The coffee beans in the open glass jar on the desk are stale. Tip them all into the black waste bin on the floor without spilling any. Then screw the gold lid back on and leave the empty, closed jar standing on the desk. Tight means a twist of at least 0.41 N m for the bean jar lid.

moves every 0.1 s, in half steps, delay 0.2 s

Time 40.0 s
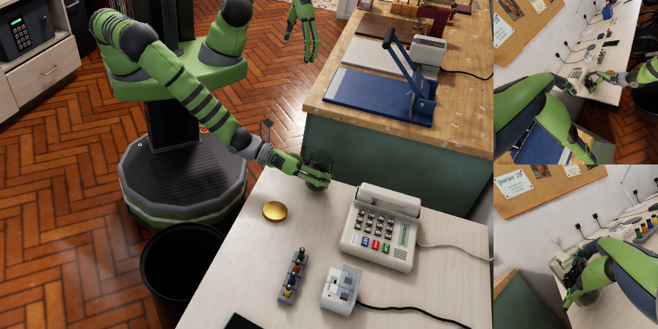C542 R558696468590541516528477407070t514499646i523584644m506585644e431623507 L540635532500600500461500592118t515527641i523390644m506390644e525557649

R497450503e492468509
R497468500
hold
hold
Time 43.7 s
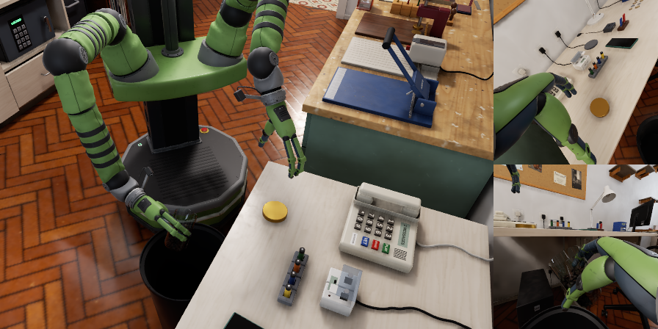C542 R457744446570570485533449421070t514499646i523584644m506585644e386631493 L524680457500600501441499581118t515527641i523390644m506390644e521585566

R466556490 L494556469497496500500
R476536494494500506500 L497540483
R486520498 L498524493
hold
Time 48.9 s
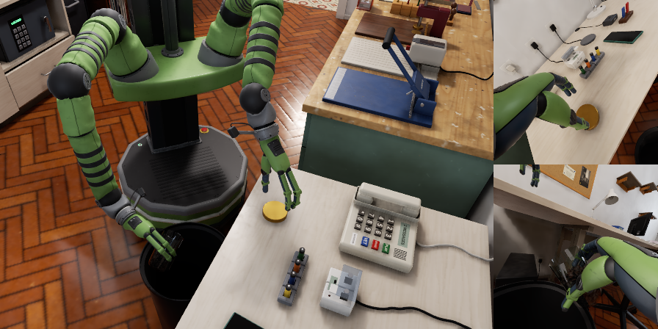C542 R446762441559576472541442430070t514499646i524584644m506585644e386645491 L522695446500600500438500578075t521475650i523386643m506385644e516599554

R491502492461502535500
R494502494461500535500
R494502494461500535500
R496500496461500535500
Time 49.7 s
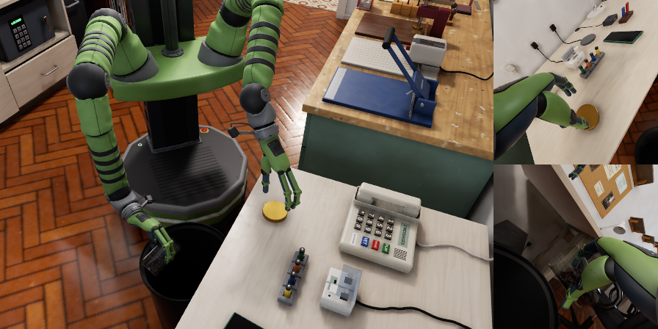C542 R442764436530574440564438456070t514499646i524584644m506585644e399645492 L522695446500600500438500578074t522474650i523386643m506385644e516599554

R506492508461500535500 L499518504t500501500
R509492511461502535500 L497526506
R512492514461500535500 L497534506
R512492514461500535500 L497540506t500499500e501524484
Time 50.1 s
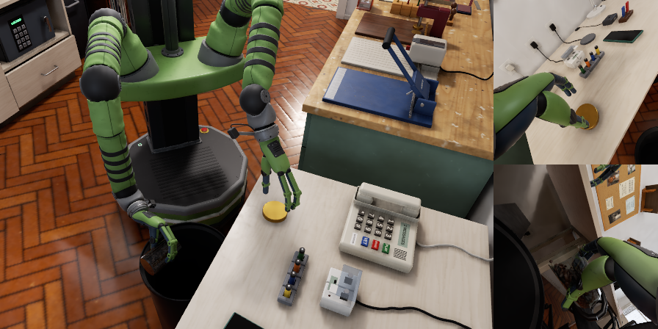C542 R441763436516564425576443469070t514499646i524584644m506585644e406647493 L522696446500600500438500578073t522474650i523386643m506385644e516599554

R515492517461500535500 L499542504
R515492517460500534500 L499540504
R515494519460500534500 L500532503t500501500
R515494519463500534500 L500522503
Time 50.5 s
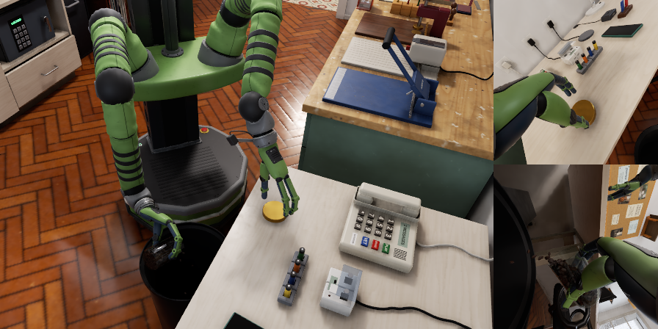C542 R443761437505548412587454480070t514499646i524584644m506585644e415650496 L521703446500600500438500578073t522474650i523386643m506385644e516602552

R515496519467502529500 L499514501
R515496517471502525500 L499508501t500499500
R510496512479502519500
R509498508485500513500 L500500503t500500499
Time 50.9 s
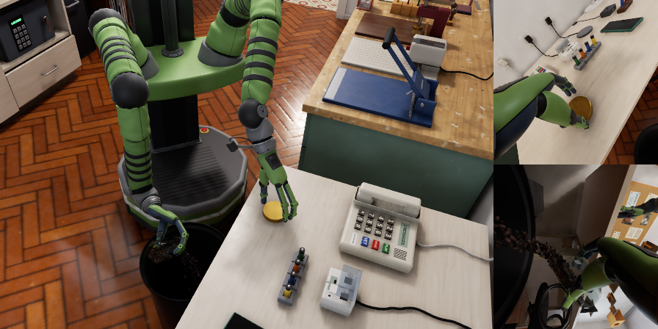C542 R445759439498529404594467489070t514499646i524584644m506585644e423655499 L521707446500600500438500578074t522474650i523386643m506385644e515604551

Lt500501500
L500498503t500499500
R500498503 Lt500496500
Lt500497500
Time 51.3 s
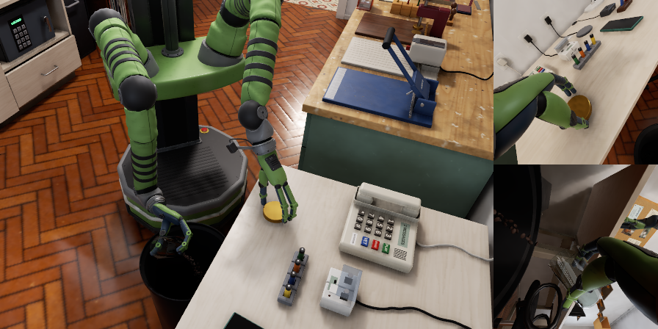C542 R446759441496518402596475491070t514500646i524584644m506585644e427658500 L521708446500600500438500578073t522474650i523386643m506385644e515604551

Lt500500499
Lt500502500
Lt500501500
Lt501496500
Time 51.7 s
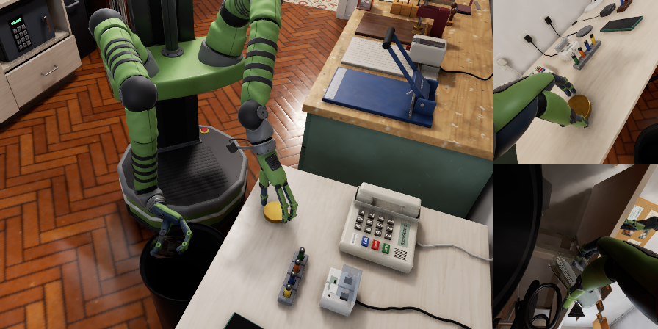C542 R446759441496518402596475491070t514500646i524584644m506585644e427658501 L521708446500600500438500578070t522471650i523386643m506385644e515604551

R499498501 Lt500498500
Lt500504499
Lt499508499
Lt499512498
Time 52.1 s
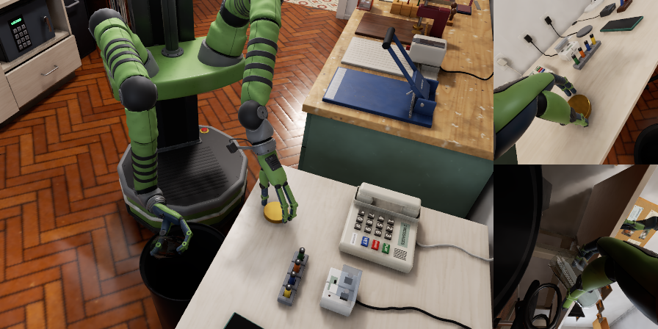C542 R446759441496518402596475491070t514500646i524584644m506585644e427658501 L521708446500600500438500578070t522470650i523386643m506385644e515604551

Lt498513498
Lt499511498
Lt499507498
L501498501t500500498
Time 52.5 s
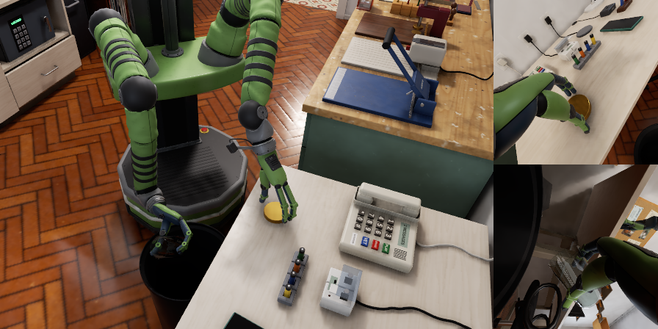C542 R446759441496518402596475491070t514500646i524584644m506585644e427658500 L521708446500600500438500578083t520484648i523386643m506385644e515604551

L503500500t500496501
L504502498t500496502
L504504496t500496502
L503506497t501496501
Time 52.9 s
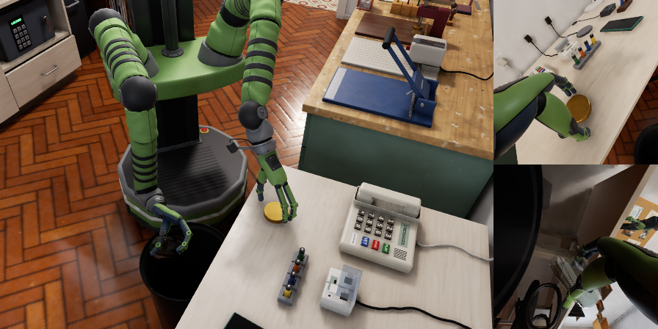C542 R446759441496518402596475491070t514500646i524584644m506585644e427658500 L521708446500600500438500578086t520487648i523386643m506385644e515604551

L503506500
L501508501t501496500
L501506501t500496500
L500498503
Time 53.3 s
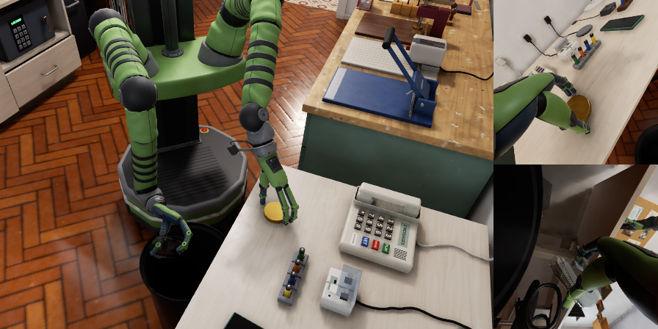C542 R446759441496518402596475491070t514500646i524584644m506585644e427658500 L522709445500600500438500578081t521482650i523386643m506385644e515605550

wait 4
Lt500498500
Lt500498500
L501500501501498501500t500497500
L503500500504498504500
L503502500506500506500
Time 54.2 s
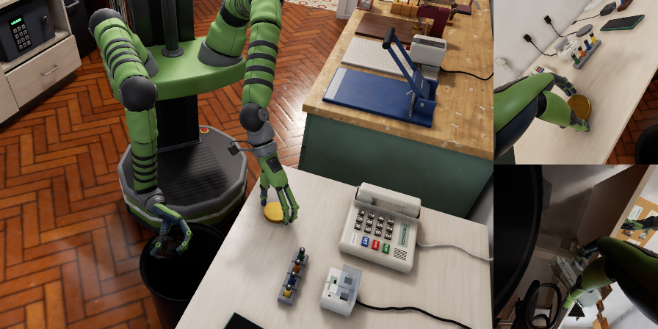C542 R446759441496518402596475491070t514500646i524584644m506585644e427658500 L522709446500600500438500578078t521479650i523386643m506385644e515605550

L503502497506500506500t501498499
L500502500
L500502500503500503500t501498500
Lt500498500
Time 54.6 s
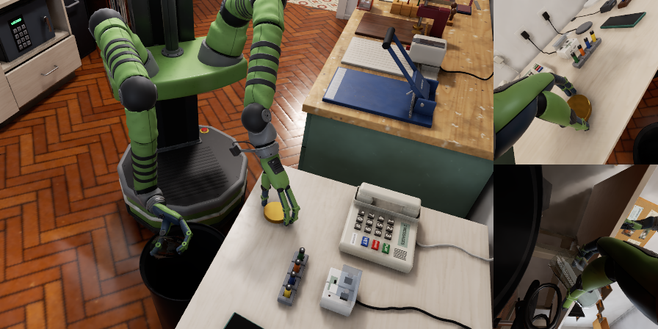C542 R446759441496518402596475491070t514500646i524584644m506585644e427658500 L522710445497600503437496578076t521477650i523386643m506385644e517607550

Lt500497500
hold
hold
Lt498517500i500509501m500511500
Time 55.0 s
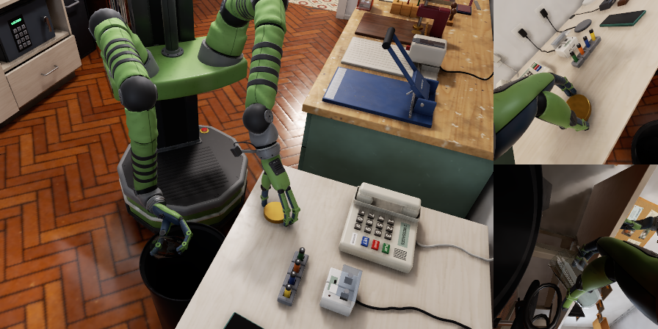C542 R446759441496518402596475491070t514500646i524584644m506585644e427658500 L522710445496600504438494578075t521476650i523386643m506385644e518608549

Lt498523499i500511502m500516501
Lt497526498i500511502m500514501
Li500508500m500513499
Lt500496500m500499500
Lt500496500i500500499m500499500
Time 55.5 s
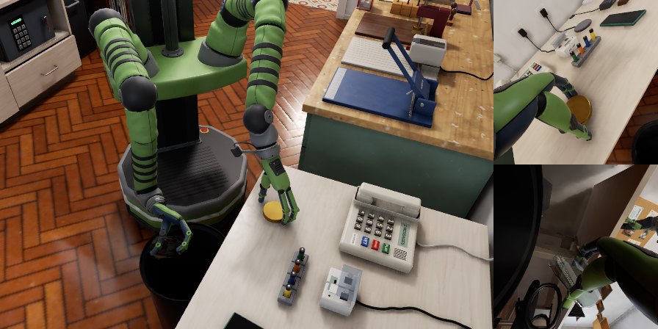C542 R446759441496518402596475491070t514500646i524584644m506585644e427658500 L522710445496600504437495578084t519497649i523397645m506398644e518608549

Li500503499m500501500
Lt501494499i500503500
Lt501494499i500502500m500504500
Lt501494499m500501500
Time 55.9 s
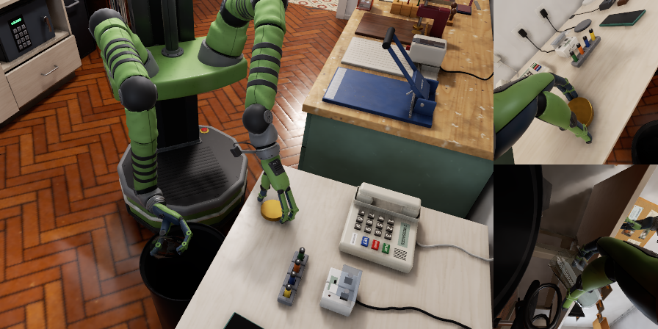C542 R446759441496518402596475491070t514500646i524584644m506585644e427658500 L522710445496600504438495578081t518498649i523401644m506402644e518608549

Lt501491499m500499500
Lt501489499
Lt502487499
Lt502484500i500501500
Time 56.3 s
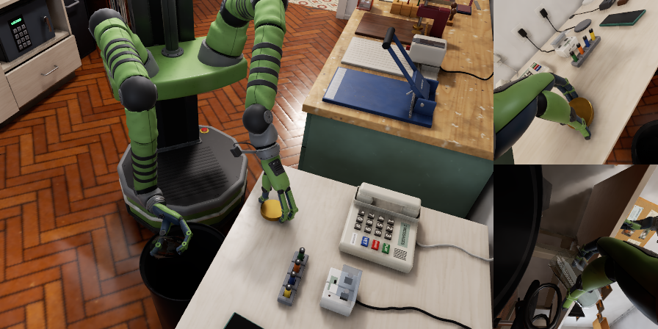C542 R446759441496518402596475491070t514500646i524584644m506585644e427658500 L522710445496600504438495578071t519490647i523404644m506405644e518608549

Lt502482500i500492500m500488500
Lt501482499i499492500m500484499
L500498503t501483499i499493500m500483498
Lt502483498i499498501m500492499
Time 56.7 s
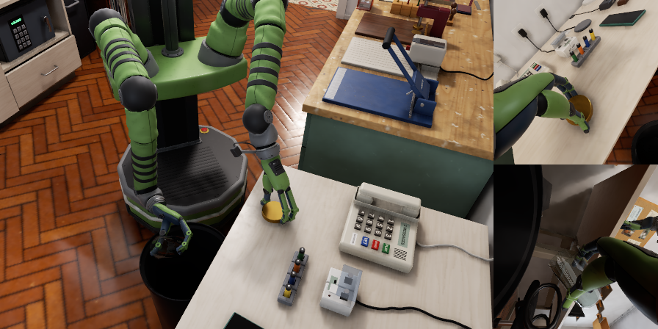C542 R446759441496518402596475491070t514500646i524584644m506585644e427658500 L522710445496600504438495578067t521479647i523396643m506397644e518608549

Lt502483497i499505502m500505500
Lt501487498i500515503m500511501
Lt500494499i500518504m500514502
hold
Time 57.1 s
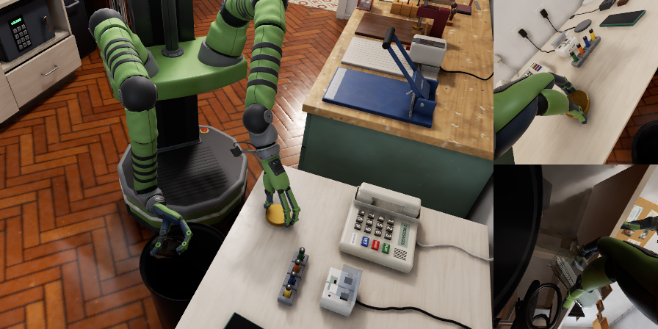C542 R446759441496518402596475491070t514500646i524584644m506585644e427658500 L522710445496600504438495578065t523463646i522383642m506383643e518608549

Lt498509501m500516502
Lt497510501m501517501
Lt498508500m501517500
Lt499497500i500507501m501513499
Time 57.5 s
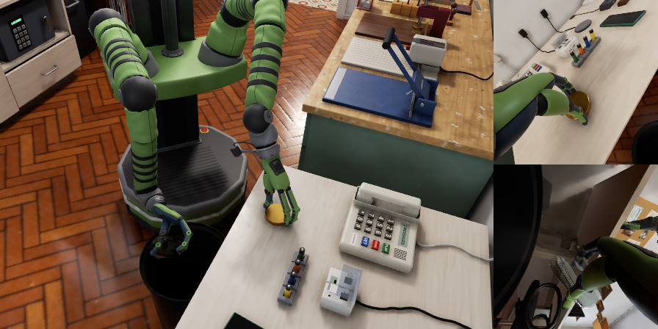C542 R446759441496518402596475491070t514500646i524584644m506585644e427658500 L522710445496600504438495578065t523470646i523389644m506390644e518608549

Lt501488500m500507500
Lm500501500
hold
hold
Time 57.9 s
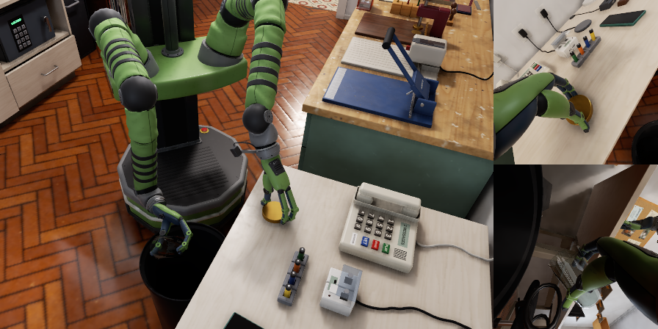C542 R446759441496518402596475491070t514500646i524584644m506585644e427658500 L522710445496600504438495578066t521480647i523397645m506399644e518608549

R501492501501500499500 Lm500495500
R501486501504500496500 Lm500493500
R503474500510502490500 L500496503t500491500i500506501m500492499
R504464498515502487500 L500494503t500493500i500508501m500498499
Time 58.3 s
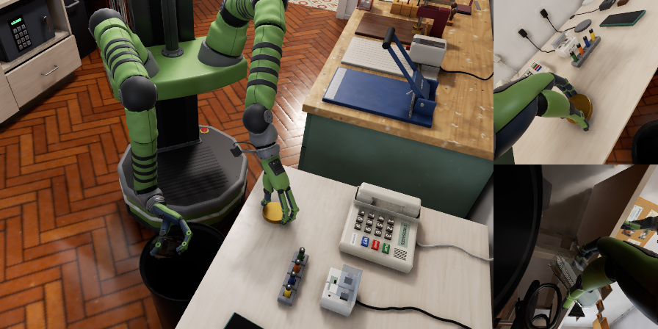C542 R446759441496518402596475491070t514500646i524584644m506585644e427658500 L522710445496600504438495578067t522477647i523395645m506395644e518608549

R504448498521502481500 L499488501m500503500
R507438498525502477500 L499482501t501493500i499508501
R507430498529504472500 L500476500
R510426498530504471500 L500472503
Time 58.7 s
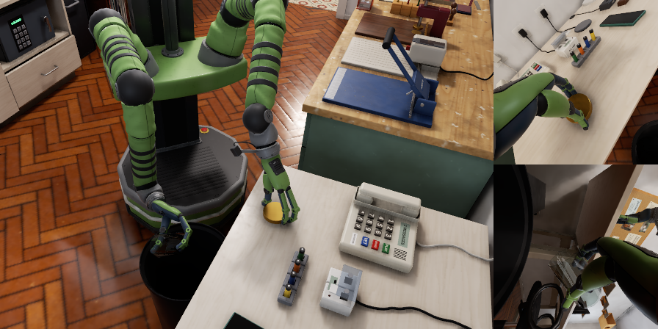C542 R447755441496525403595470488070t514500646i524584644m506585644e426651499 L522709445496600504438495578068t522476647i523394645m506391643e518608550

R511426500532504469500 L500470503
R510428501530504471500 L500472503
R510438501526502475500 L499476501
R509448503521502478500 L501482501
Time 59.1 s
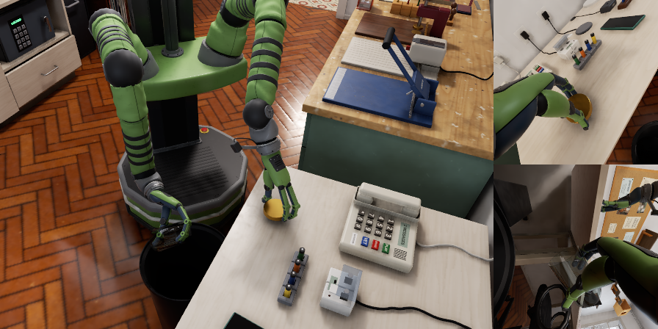C542 R448744440500541409588458480070t514500646i524584644m506585644e420636498 L522706445496600504438495578067t522476647i523394645m506393644e518606551

R506462503515502484500 L501488501
R504474501511502488500
R503484500
R501492501
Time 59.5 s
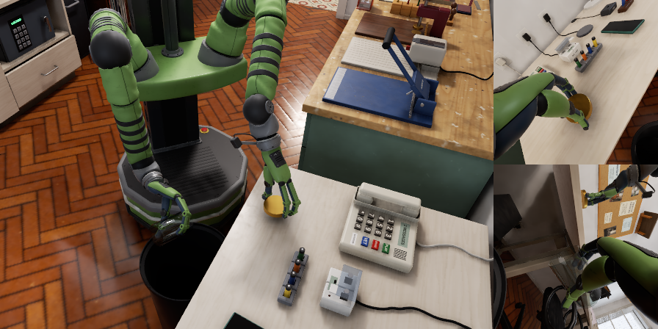C542 R450736441504553415582450473070t514500646i524584644m506585644e414624499 L522703445496600504438495578067t522476647i523394645m506393644e518605551

hold
hold
hold
Lt501489499i501504499m500508500
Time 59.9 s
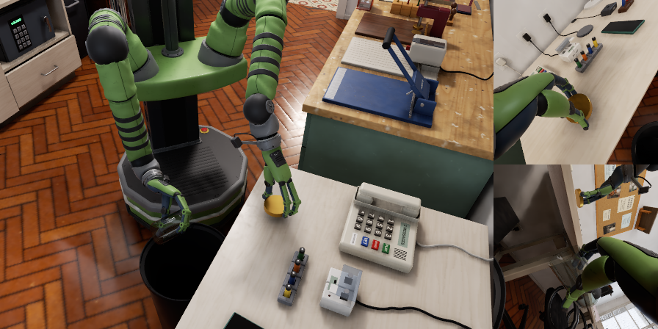C542 R450735441505555417581448471070t514500646i524584644m506585644e413622499 L522702445496600504438495578067t522476647i523394645m506393644e518605551

Lt501488499
Li501505500m500509500
Lt500491499i500507501m500514499
hold
Li500507500
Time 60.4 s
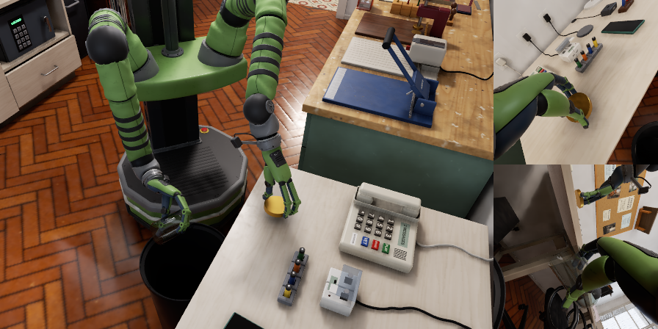C542 R450735441505555417581448471070t514500646i524584644m506585644e413622499 L522702445496600504438495578065t523474647i523392643m506394644e518605551

hold
hold
hold
R501494501503500497500 L499494504500496500500
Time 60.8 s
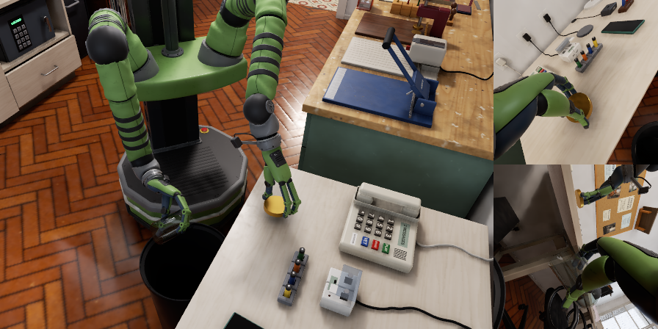C542 R450735441505555417581448471070t514500646i524584644m506585644e413622499 L522702445496600504438495578065t523474647i523393642m506396643e518605551

R506488503506500494500 L500488506500492500500
R510478504511502488500 L500478508500486500500
R516470507517502483500 L502468510500478500500
R523460508523502475500 L503456514501470501500
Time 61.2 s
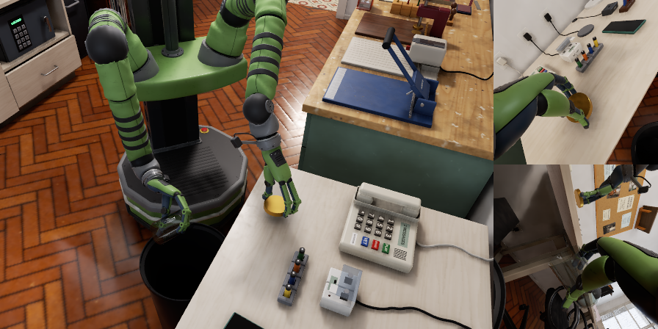C542 R451734441506556417580448470070t514500646i524584644m506585644e413621500 L522702445496600504436494577065t524474647i523393642m506396643e518604551

R527452509529502470500 L503446517501462501500
R533446512532504467500 L505436518504456501500
R537444513534504464500 L506434520504454501500
R539442515536504462500 L505432521504452501500
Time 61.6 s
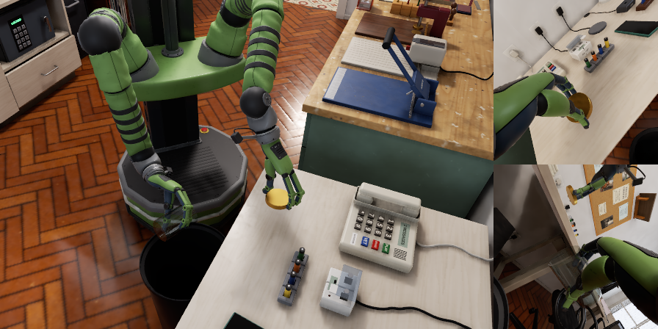C542 R454730442512564424573442463070t514500646i524584644m506585644e408615501 L522696447495600504426494567065t524474647i523393642m506396643e516602552

R539442515536504462500 L505432521501452501500
R540440516536504462500 L505434524501452501500
R541440517534504461500 L505438527503452500500
R543440519534504461500 L509446534504450501500
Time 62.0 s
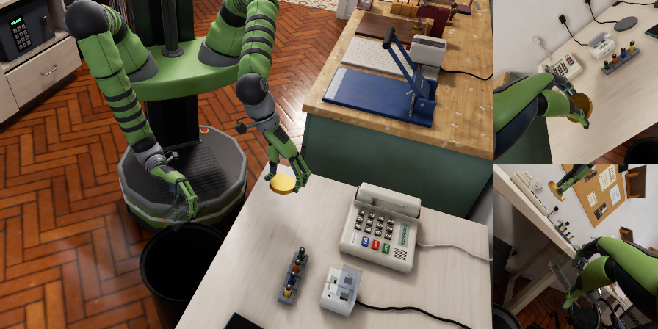C542 R461722445525574437560437450070t514499646i524584644m506585644e401606503 L523686450493600504411492544065t524474647i523393642m506396643e512599553

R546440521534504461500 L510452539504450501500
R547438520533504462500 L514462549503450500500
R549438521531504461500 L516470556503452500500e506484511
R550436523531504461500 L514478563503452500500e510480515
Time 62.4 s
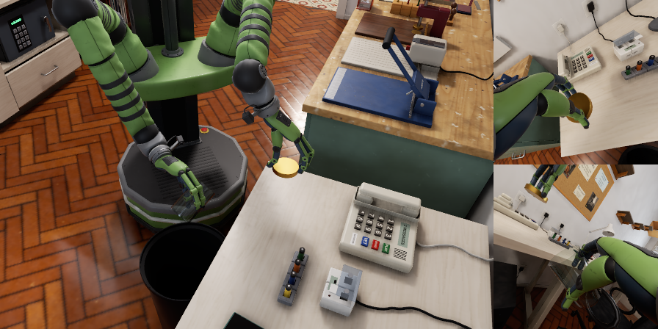C542 R469713448540578452544437436070t514500646i524584644m506585644e395600506 L524677455491600503402491518065t524474647i523393642m506396643e509597553

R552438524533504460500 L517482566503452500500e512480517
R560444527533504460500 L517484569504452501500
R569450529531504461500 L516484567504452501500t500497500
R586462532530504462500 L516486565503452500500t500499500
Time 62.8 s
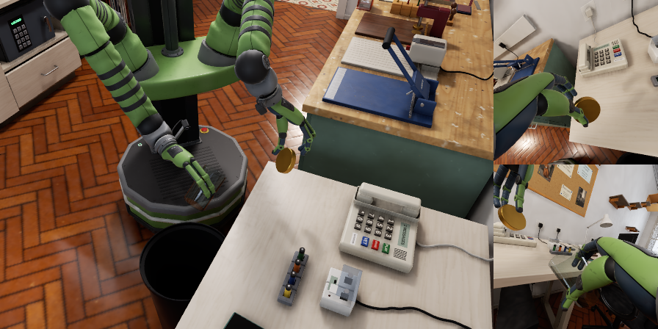C542 R478703452556575465529442424070t514500646i524584644m506585644e391596508 L527673464490600502401491491051t523467646i523398643m506405643e510594556

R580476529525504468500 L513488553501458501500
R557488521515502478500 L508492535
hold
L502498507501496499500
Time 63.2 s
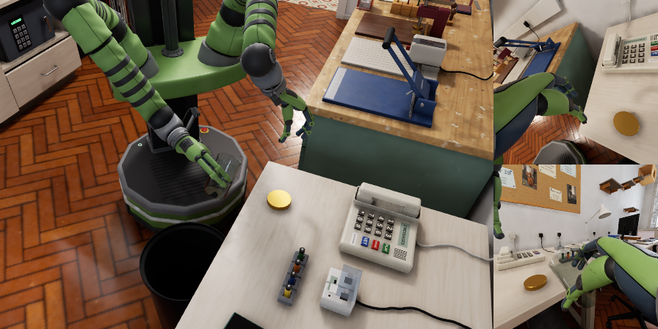C542 R491696458570567476516452414070t514500646i524584644m506585644e391597507 L529671474490599500407490465045t523464646i523399643m506408643e511590559

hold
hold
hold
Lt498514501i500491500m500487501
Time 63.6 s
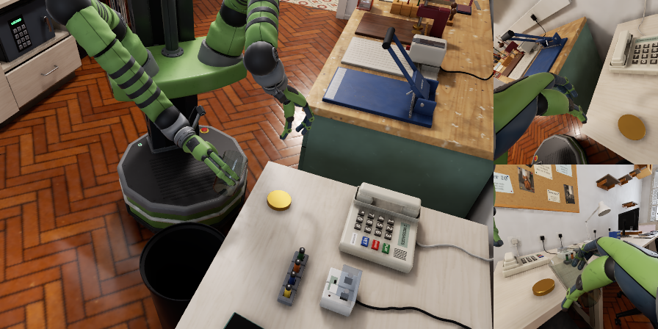C542 R494695459573564477513454412070t514500646i524584644m506585644e392599506 L530670476490599500409491459045t523464646i523399643m506408643e511589560

Li500488499m500484500
Li500489498m500484499
Li500491498m500487499
Li500493499m500491500
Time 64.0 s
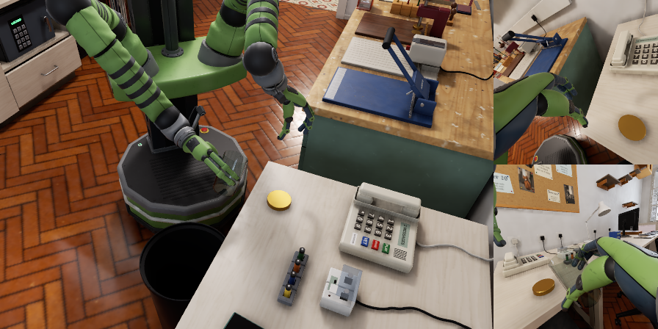C542 R494695459573564477513454412070t514500646i524584644m506585644e392599506 L530670476490600500409491459065t522474647i524391643m506397644e511589560

Li500495500m500494501
Lm500495501
Li500499500m500495501
Lt500499498
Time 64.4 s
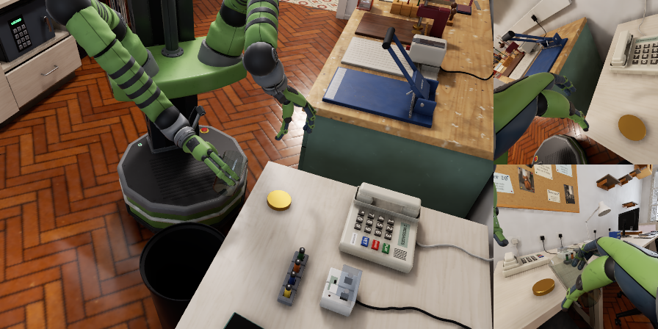C542 R494695459573564477513454412070t514500646i524584644m506585644e392599506 L530670476490600500409491459081t521478647i524381641m506383643e511589560

Lt500496501
Lt500496502
hold
Lt501496500
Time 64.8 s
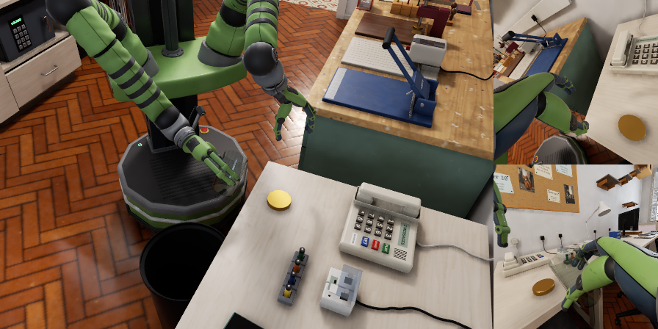C542 R494695459573564477513454412070t514500646i524584644m506585644e392599506 L530670476490600500409491459081t521475649i524380641m506378644e511589560

hold
L499500501500502500500t500499500
L500502500500504500500t500499500
L499506499497512500500t500499500
